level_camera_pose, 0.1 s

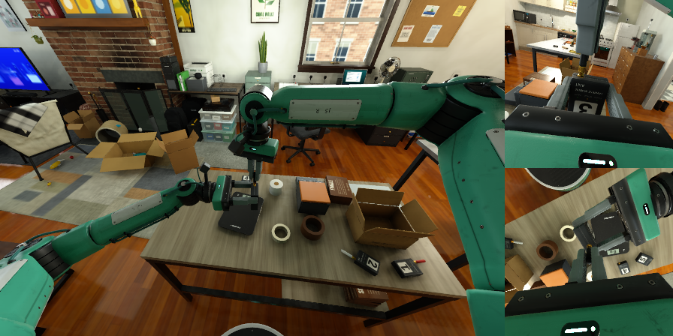R 7 343 371, -2 100 -4, -94 -1 33, 9. L 4 406 359, 100 0 -1, -1 0 -100, 54. Base. Head 0 40. Camera 710, 0 65 76, 100 0 0
R502586343498600496406499533009 L501601340600500499499500400054 B500500500 E500500

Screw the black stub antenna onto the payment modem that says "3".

R502586343497600496410499544007 L501601340600500499499500400044 E501500
